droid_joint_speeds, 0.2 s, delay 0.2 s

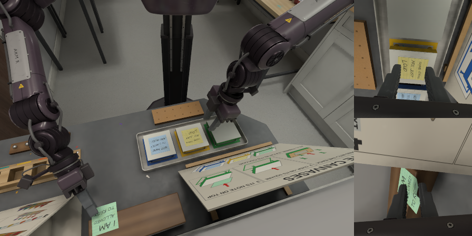R joints 61 47 -85 68 -18 4 155, 703 -237 885, 65 42 -63, -48 -42 -77, 17. L joints 98 40 -120 110 -49 0 82, 447 103 912, 7 -25 -97, 97 26 0, 36. Torso joints 787. Base. Camera 772 -25 1415, -56 3 -83, 2 100 2

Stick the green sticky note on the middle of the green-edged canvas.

[0.00, -0.01, 0.00, -0.01, 0.00, 0.00, 0.00, 1.00, 0.00, 0.00, 0.00, -0.01, 0.00, 0.00, 0.00, 0.67, 0.000, 0.000, 0.000, 0.00]
